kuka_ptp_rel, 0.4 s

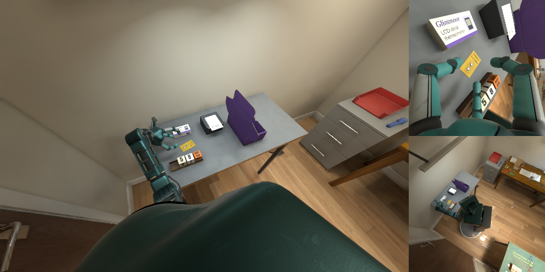R joints 10 26 93 -26 -85 134, 514 -237 893, -21 -74 -64, -92 -8 40, 61, tips 0 -39 152, 33 19 152, -34 20 152. Torso joints 632. Base. Head -44 54. Camera 83 -51 1518, 42 -41 -81, -69 -72 0

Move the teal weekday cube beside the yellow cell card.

PTP_REL {A1 -4.19, A2 12.74, A3 -25.00, A4 -2.94, A5 12.62, A6 2.61}
GRIP(61.8)
